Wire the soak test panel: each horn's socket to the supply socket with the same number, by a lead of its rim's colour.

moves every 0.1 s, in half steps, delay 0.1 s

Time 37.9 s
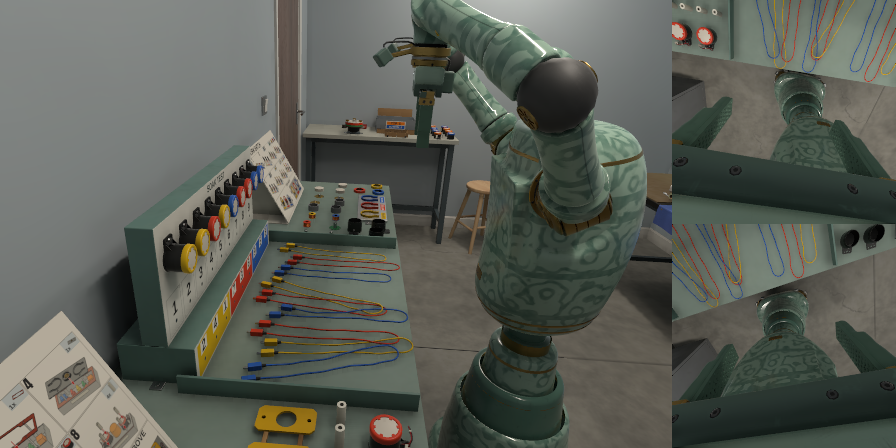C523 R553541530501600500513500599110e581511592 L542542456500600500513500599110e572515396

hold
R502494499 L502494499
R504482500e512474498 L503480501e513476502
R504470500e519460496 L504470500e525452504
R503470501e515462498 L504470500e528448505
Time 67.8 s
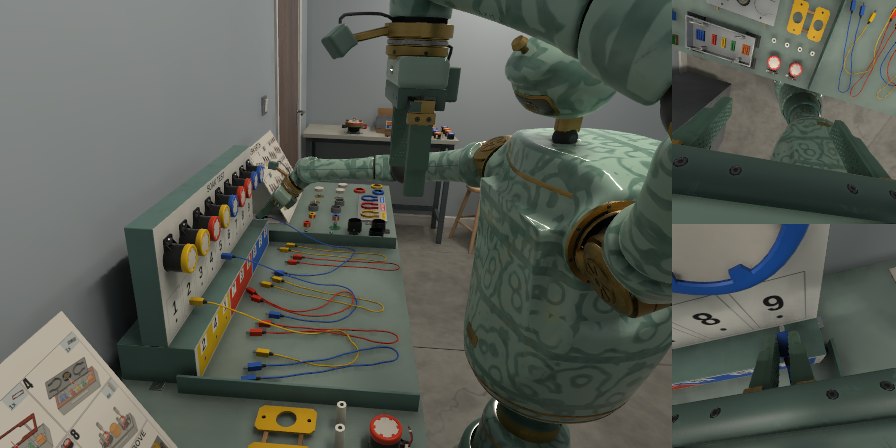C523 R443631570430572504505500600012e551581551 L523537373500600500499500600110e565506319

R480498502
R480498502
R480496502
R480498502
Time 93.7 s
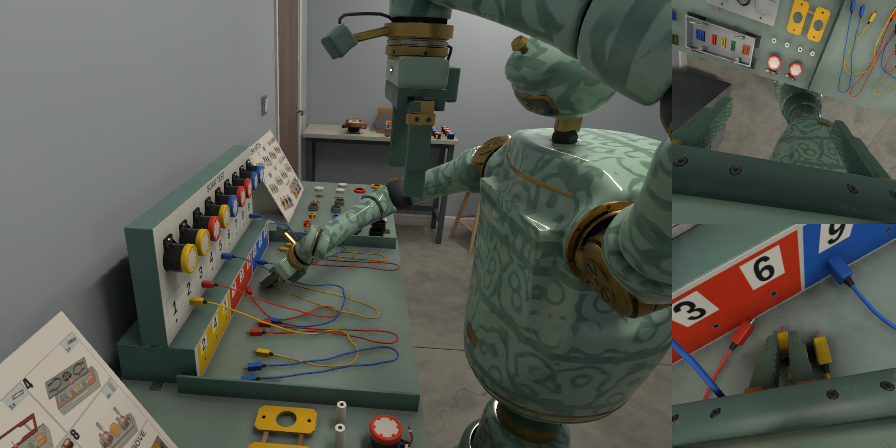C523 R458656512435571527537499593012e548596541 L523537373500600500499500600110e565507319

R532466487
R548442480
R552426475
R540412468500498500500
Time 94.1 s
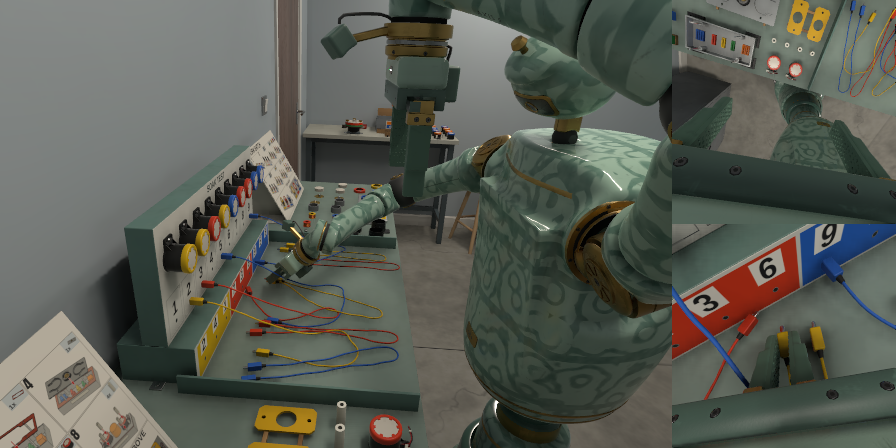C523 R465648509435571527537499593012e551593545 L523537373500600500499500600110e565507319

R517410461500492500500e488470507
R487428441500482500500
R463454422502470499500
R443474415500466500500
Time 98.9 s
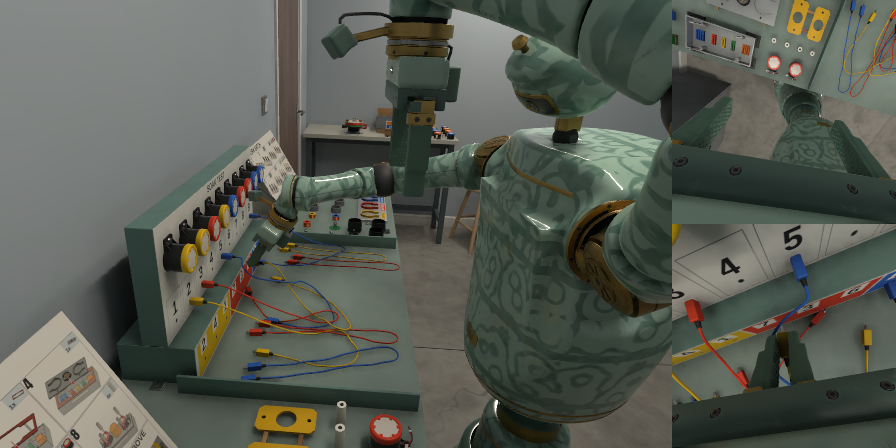C523 R456627489456590509523501597012e534584533 L523537373500600500499500600110e565506319

R528490514493512472500
R530490513492512470500
R530488513491512473500
R528490514491512473500
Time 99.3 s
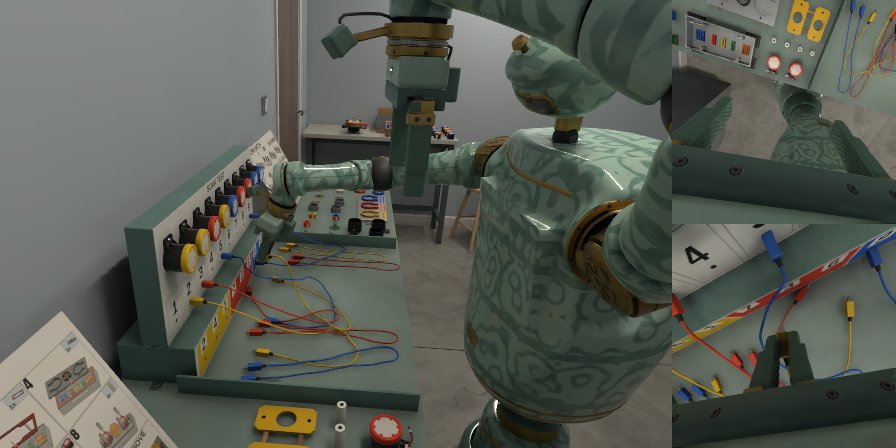C523 R462625491476597507531501595012e532580533 L523537373500600500499500600110e565506319

R525490511493510476500
R521492509496508481500
R512496505499506489500
hold
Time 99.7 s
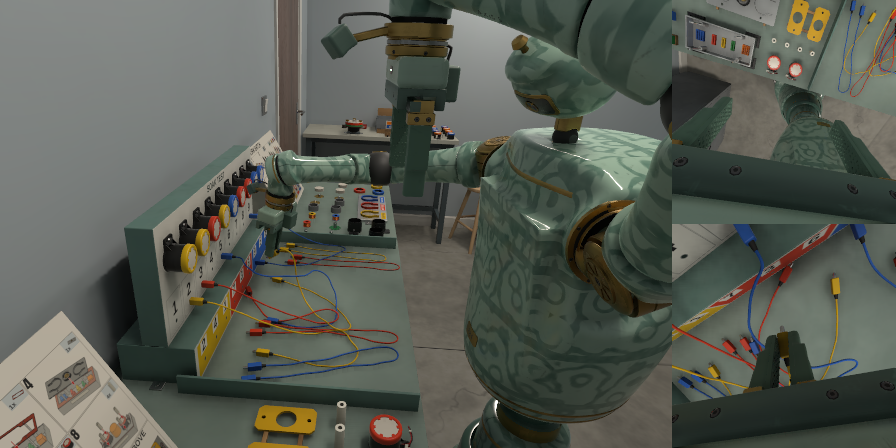C523 R466624493487599505536500593012e531577533 L523537373500600500499500600110e565506319

hold
hold
hold
hold
R496498493502496508500
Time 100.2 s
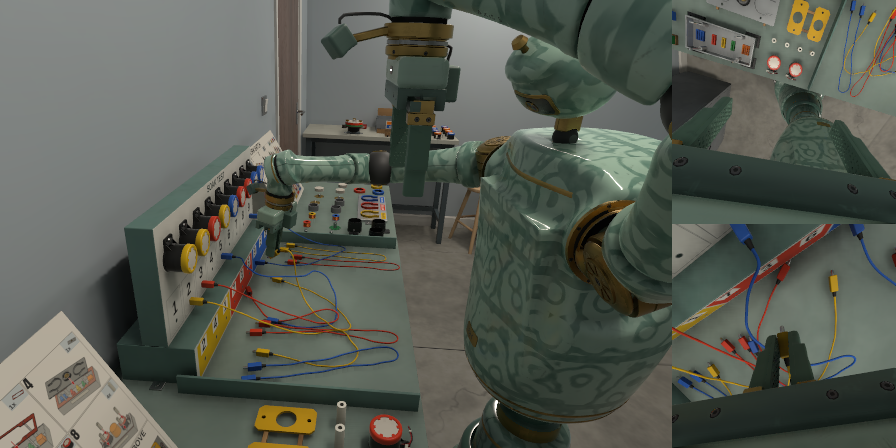C523 R466624493487599505537500593012e531577532 L523537373500600500499500600110e565506319

R490496487503492514500
R486496483507488521500
R484496479508486523500
R482496476508486526500
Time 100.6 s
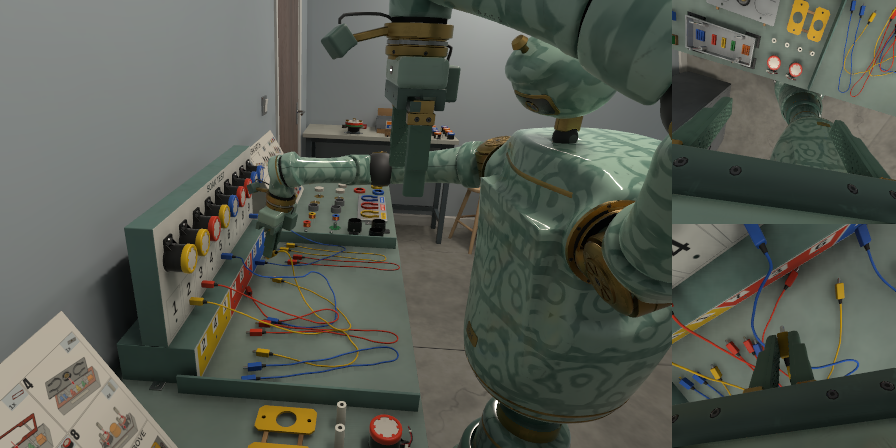C523 R463624490476597508531500595012e532579532 L523537373500600500499500600110e565506319

R480494477508486526500
R480496477508486526500
R479498480508488526500
R475502484506488527500
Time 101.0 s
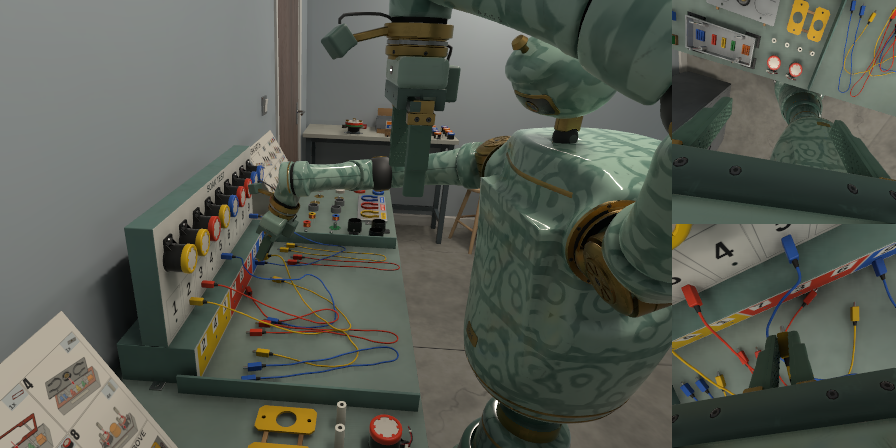C523 R458623485456589510520499598012e532582532 L523537373500600500499500600110e565506319

R470506487504486528500
R468508488504486528500
R466508489504488528500
R456512491503488526500
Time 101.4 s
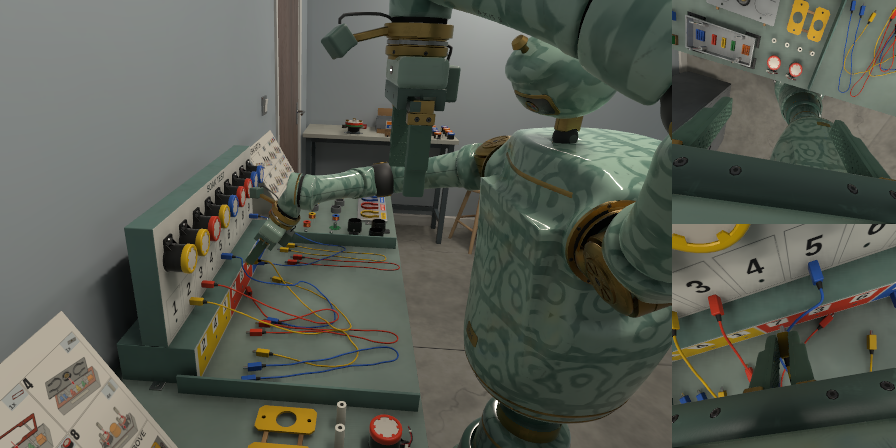C523 R452625482441580508512499599012e534586532 L523537373500600500499500600110e565506319

R446518494501490522500
R446522498501494513500
R453520502501498506500
R471512502
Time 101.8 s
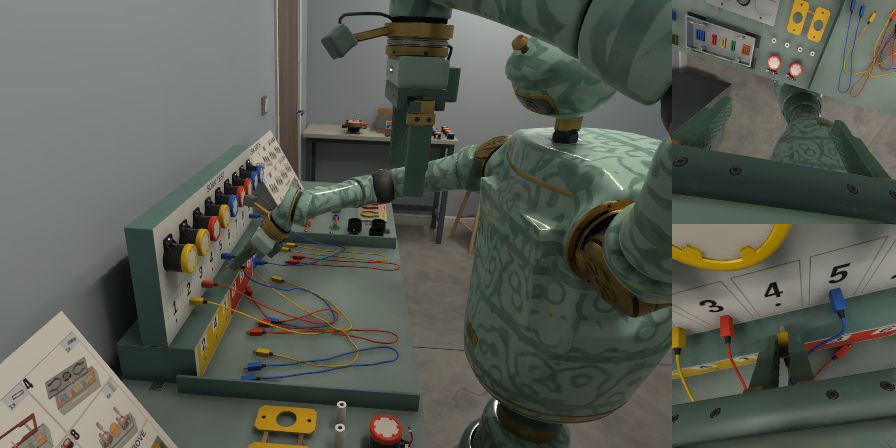C523 R442629481431572505506499600012e533589528 L523537373500600500499500600110e565506319

hold
hold
R501498502
R498498501
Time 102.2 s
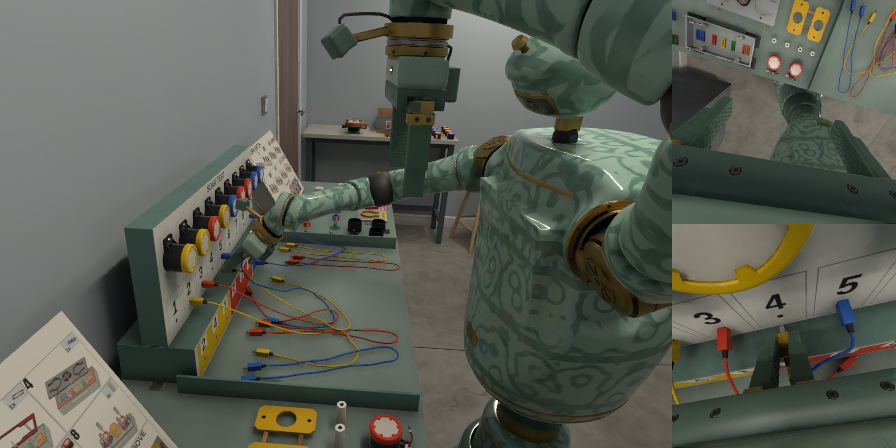C523 R440630481430572505506499600012e532589527 L523537373500600500499500600110e565506319

R491498500498498501500
R487498501
R483498503
R482500501
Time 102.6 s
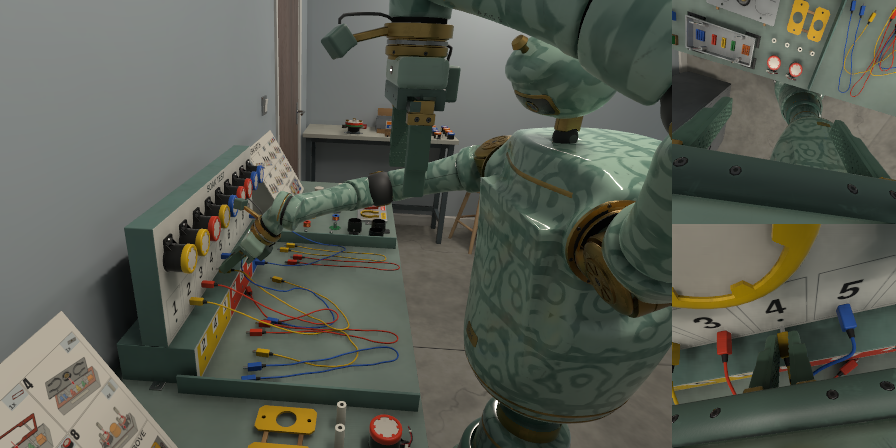C523 R437630482430572504505499600012e531589526 L523537373500600500499500600110e565506319

R479500500
R479498500
R476498502
R472498504500500504500
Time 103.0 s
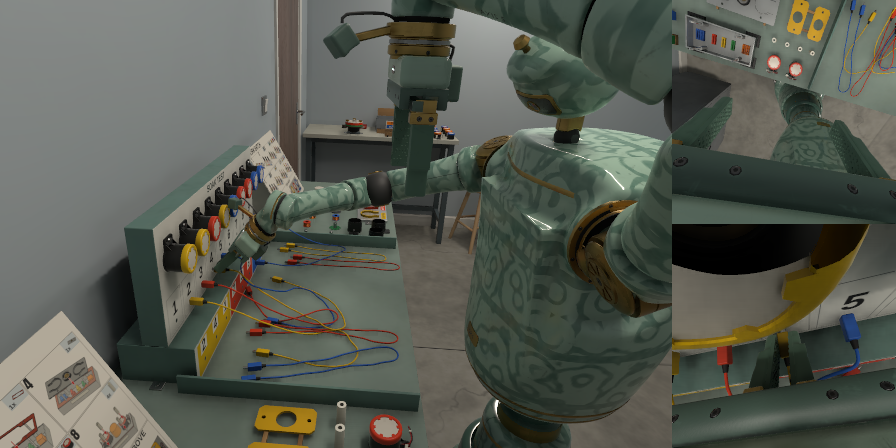C523 R435630482431573504505500600012e530588523 L524537373500600500499500600110e565506319

hold
hold
R494498501e500494504
R503498501
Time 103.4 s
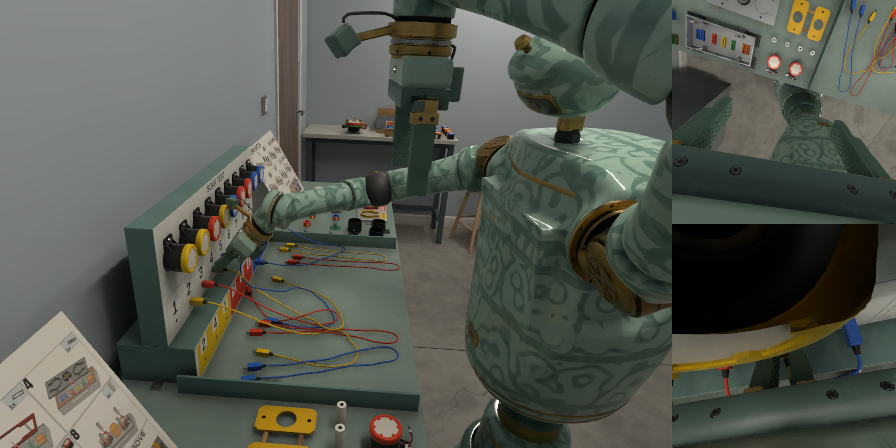C523 R434630482431572504505500600012e530588523 L524537373500600500499500600110e565506319

R504498500
hold
hold
hold
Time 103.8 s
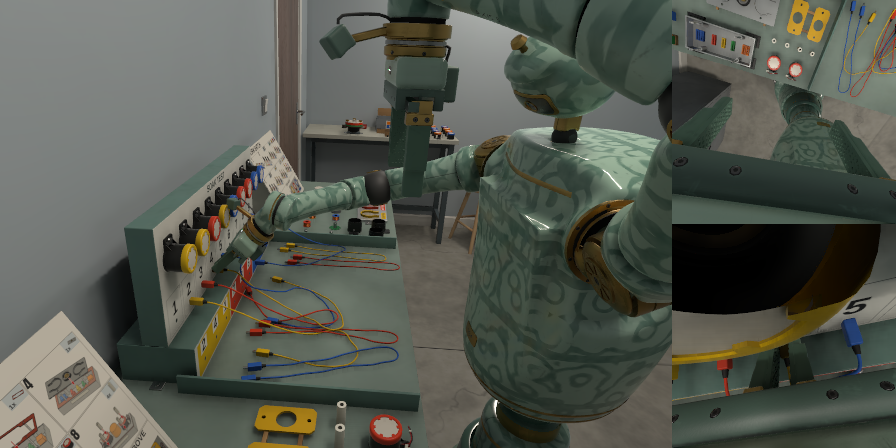C523 R434630482430571504505500600012e530588524 L523537373500600500499500600110e565506319

R503498501500500500510
hold
hold
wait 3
R507496501500500500494
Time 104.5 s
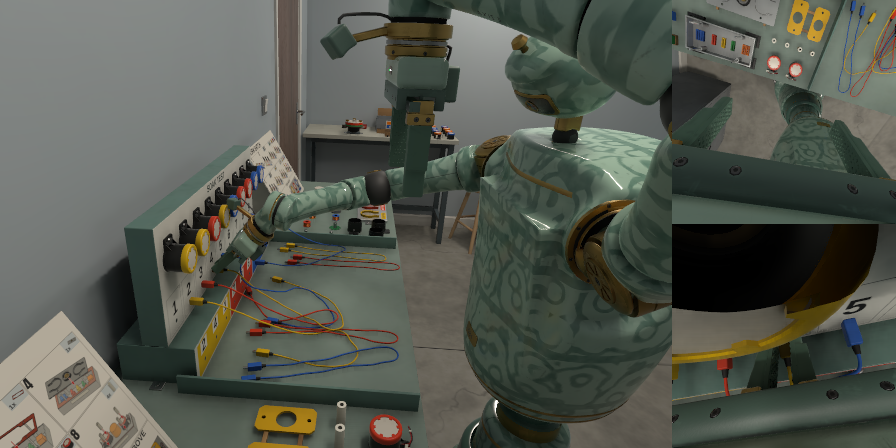C523 R434630482430571504505499600022e530588524 L523537373500600500499500600110e565506319

R522484499
R542472497
R572478498500502500500
R593494498500506500500
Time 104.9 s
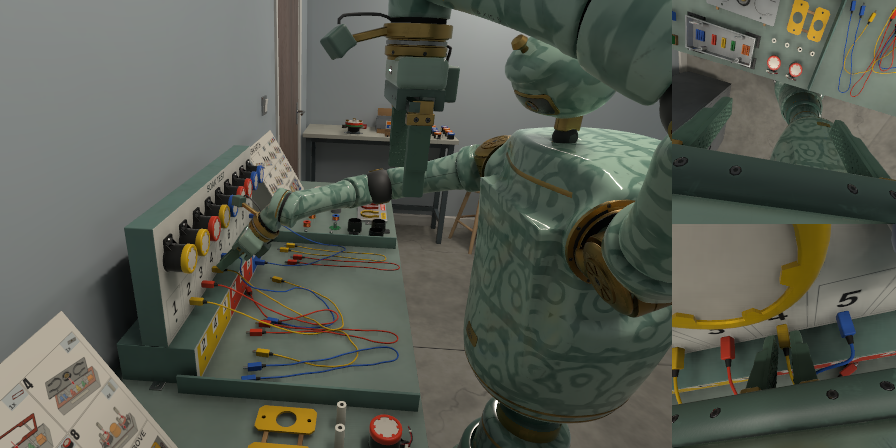C523 R440626481430571504505500600016e534588530 L523537373500600500499500600110e565506319

R586512506500516500500
R563520515502528499500
R536522519502536499500e500516491
R523522519499538498500
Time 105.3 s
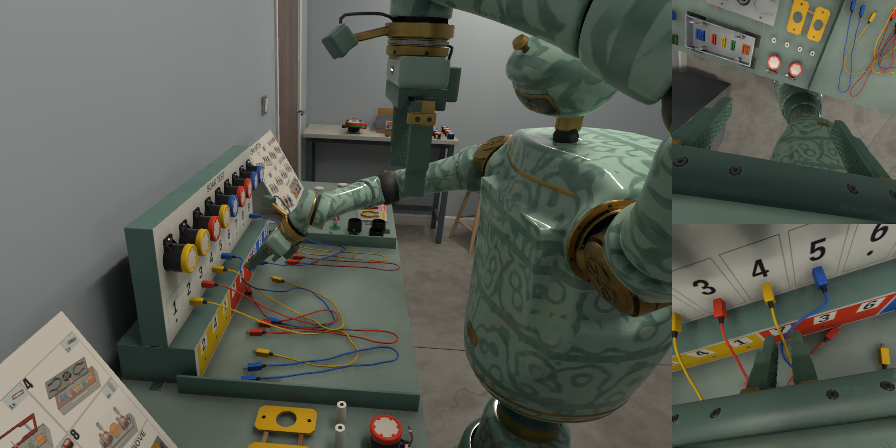C523 R456629483431571514519499598016e538592533 L523537373500600500499500600110e565506319

R516520521499538498500
R517520522500538500500
R517520522502538499500
R516520521502536499500
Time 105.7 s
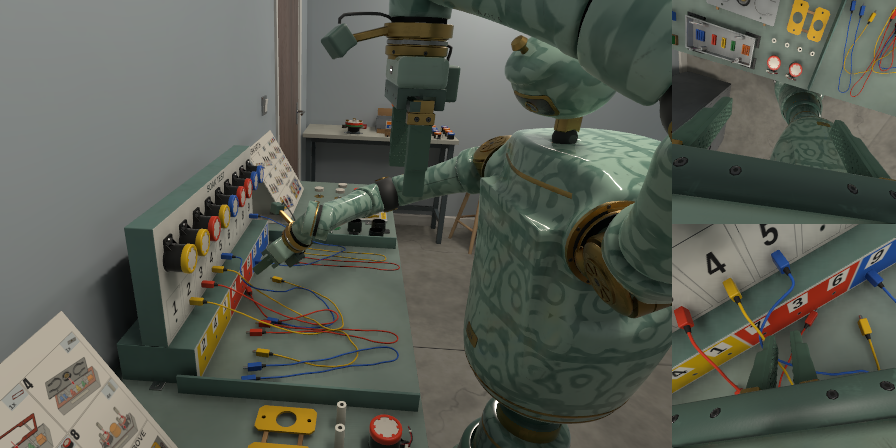C523 R459633488437571532545500589016e537596528 L523537373500600500499500600110e565506319

R513516515500530500500
R510512513500522500500
R506506506500512500500
hold
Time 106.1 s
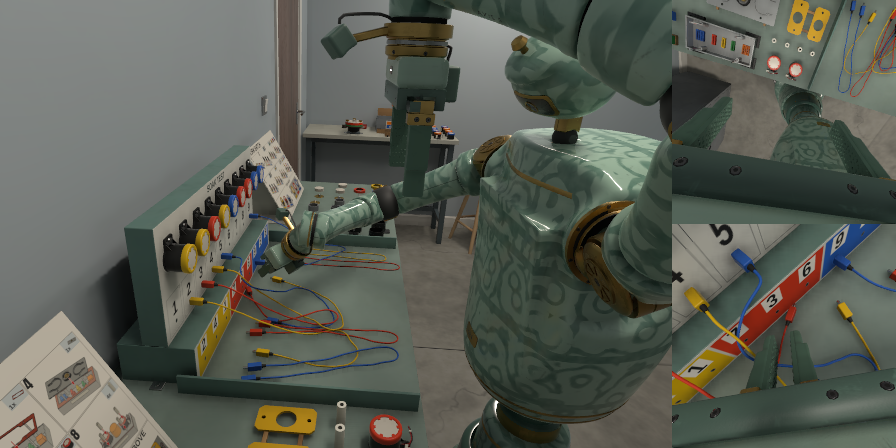C523 R461636491445571543561499579016e536599524 L523537373500600500499500600110e565506319

hold
hold
R488516502
R473538506
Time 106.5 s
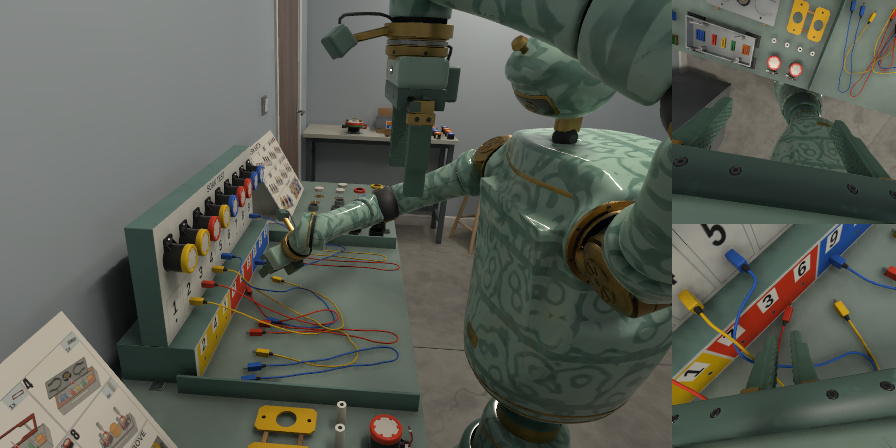C523 R461637491445571544562499579016e536599524 L523537373500600500499500600110e565506319

R465562506e491502480
R463574507e489504476
R472566507
R485554506
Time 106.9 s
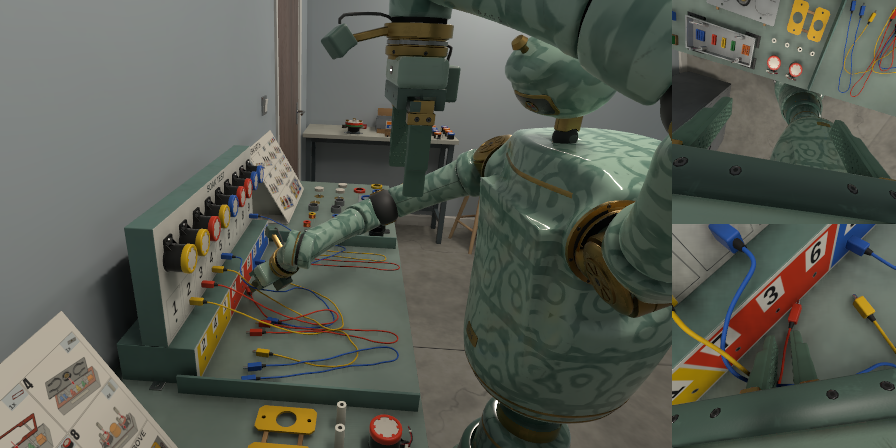C523 R454651493446571544562499578016e534600519 L523537373500600500499500600110e565507319

R493536504500498500500
R497526502
R498514501500500500500
hold
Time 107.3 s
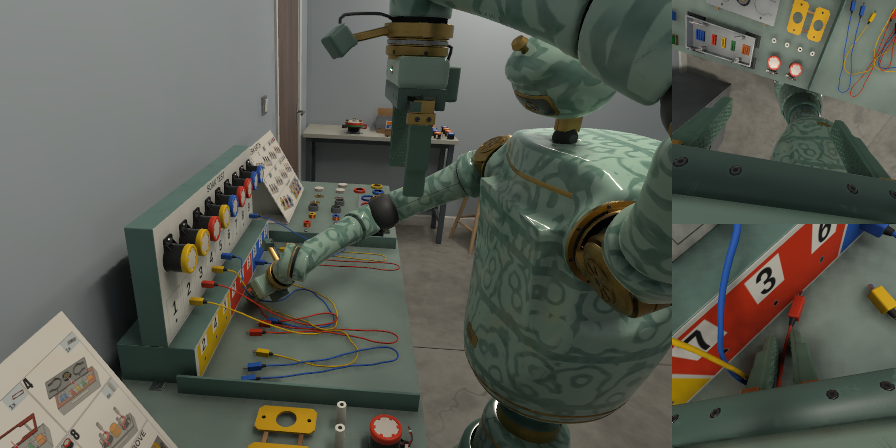C523 R452657493445571544562498579016e534602517 L523537373500600500499500600110e565506319

R500500500
R500500500500500500484
hold
hold
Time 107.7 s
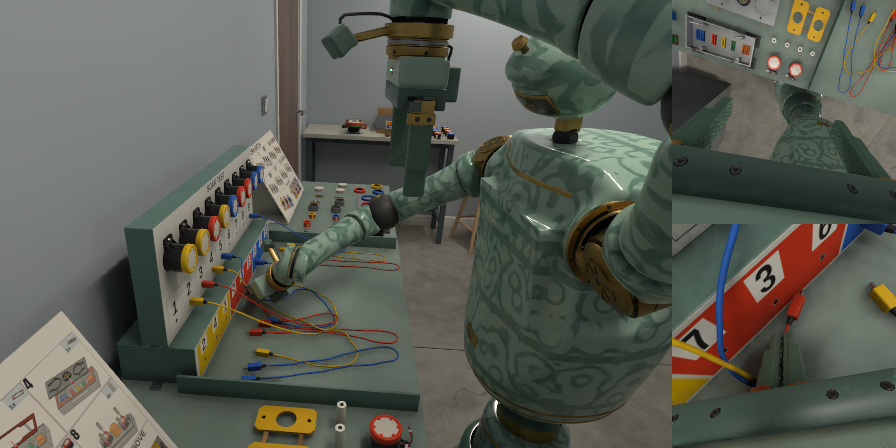C523 R452657493445571544562498579001e534602517 L523537373500600500499500600110e565506319

hold
R501500502500498500500
R507494505500490500500
R516486512500482500500
R521476516500476500500
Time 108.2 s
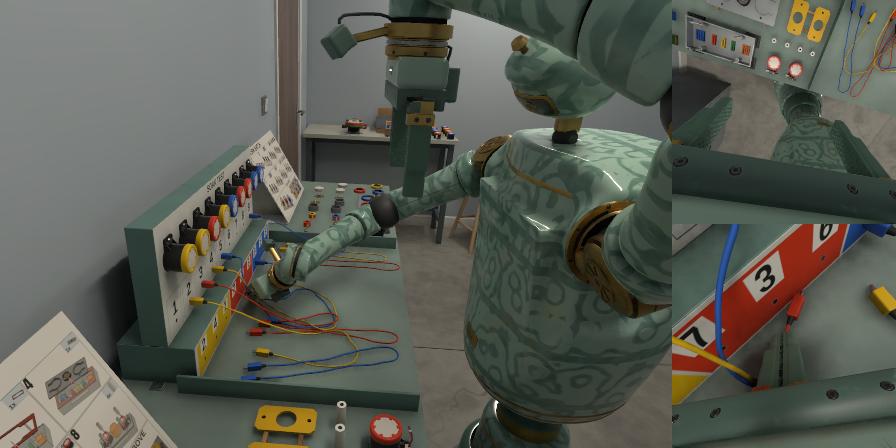C523 R454656494443571541557498582001e536601522 L523537372500600501499499600110e565506319

R523476517500472500500
R522480518500470500500
R518484520499470498500e529468559
R514486520499470498500e526468554
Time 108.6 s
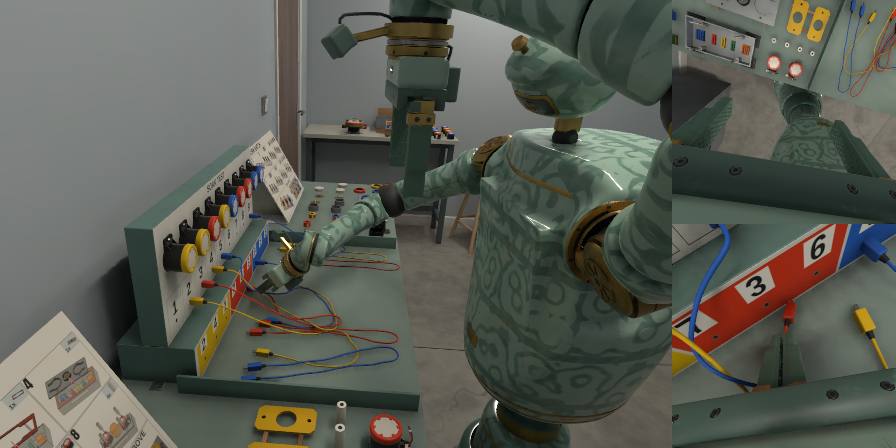C523 R458652498436572527538499592001e542596535 L523537373500600500499500600110e565506319

R512488521500470500500e529470550
R512494521500468500500
R510492522500470500500
R510492522500470500500
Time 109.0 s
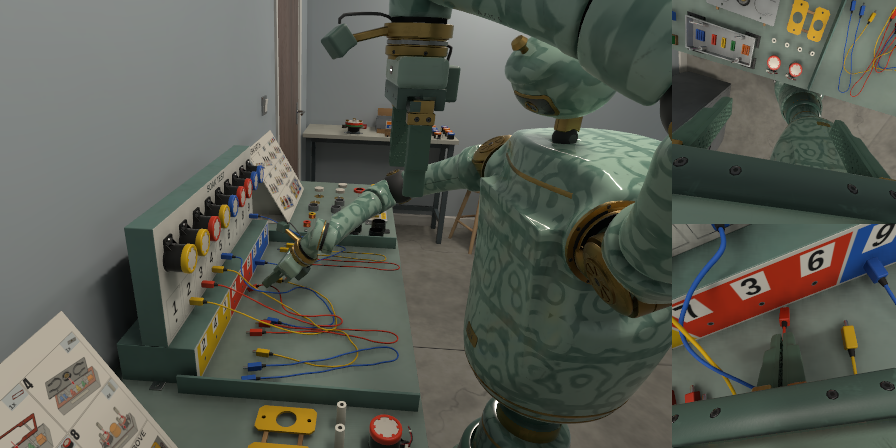C523 R461650503431572511514499599001e548591544 L523537373500600500499500600110e565506319

R512490521498470501500
R512492521498468501500
R512492521500468500500
R512494521499470498500
